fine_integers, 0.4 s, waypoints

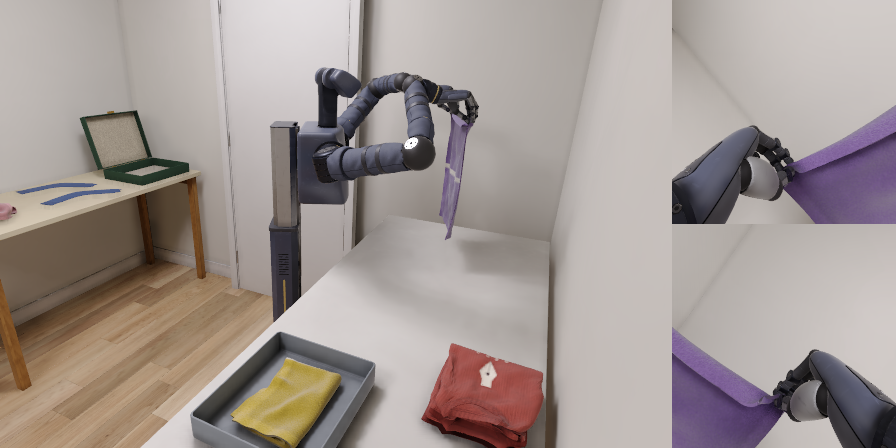R 528 -145 553, 57 0 -82, 82 0 57, 0, tips 13 40 125, 22 49 125, 4 51 126, -12 47 122, -28 49 109. L 529 103 551, 57 0 -82, -82 0 -57, 0, tips 19 -44 121, 23 -60 126, 4 -55 124, -13 -52 122, -28 -54 109. Base. Camera 109 -1624 742, -1 93 -36, 100 2 2
52829,-14528,55299,18779,18716,5904,0,1337,3966,12473,2151,4872,12515,378,5051,12630,-1245,4675,12163,-2753,4855,10905,52867,10335,55107,-18688,18786,-5880,0,1933,-4436,12143,2325,-6026,12595,440,-5540,12404,-1256,-5170,12176,-2786,-5413,10934,0,0,0

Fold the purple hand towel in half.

52888,-14572,55223,18770,18722,5899,0,1898,7266,10796,1919,3141,11697,467,3925,12053,-1245,4669,12163,-2745,4852,10905,52895,10331,55041,-18698,18765,-5885,0,1890,-6464,11118,2000,-4145,11836,464,-4963,12122,-1256,-5161,12177,-2788,-5499,10935,2,0,0
